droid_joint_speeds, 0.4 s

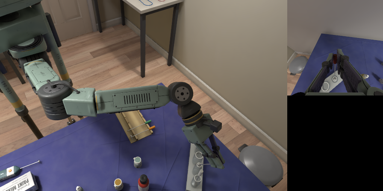R joints 18 104 -94 68 -119 65 65, 1012 161 195, 76 -7 -65, -9 -100 1, 10. Torso joints 585. Base. Camera 1027 -198 802, -45 50 -74, 74 68 0

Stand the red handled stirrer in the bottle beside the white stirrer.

[0.01, -0.02, -0.01, 0.02, -0.02, -0.01, 0.02, 1.00, 0.000, 0.000, 0.000, 0.000]
